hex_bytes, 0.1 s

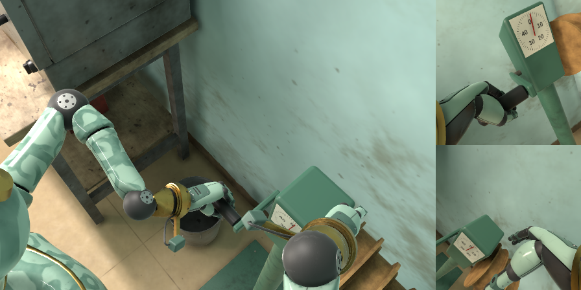R 162 589 176, 0 100 0, 75 0 66, 81, tips 13 -10 103, 18 89 104, 3 90 105. L 26 802 295, 42 90 -9, -72 27 -64, 0, tips 13 -35 104, 18 -46 105, 3 -41 105. Camera 1835, 1 87 49, 100 -1 0

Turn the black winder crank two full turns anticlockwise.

80080080080080080000080080080080080080080080080084372D73E800800800FF78067E57EE8008157F980080D800
